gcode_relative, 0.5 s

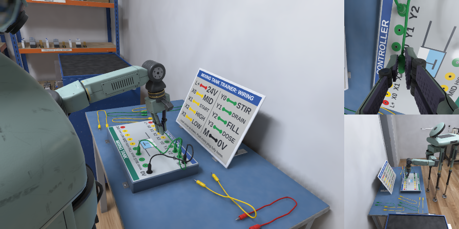R 732 268 121, 16 -7 -98, -97 14 -17, 11. Base. Camera 168 -282 560, 68 60 -43, 68 -73 6

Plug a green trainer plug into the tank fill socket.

G91 G1 X-44.7 Y27.3 Z11.2 A-31.7 B-5.4 C17.3 S0.0
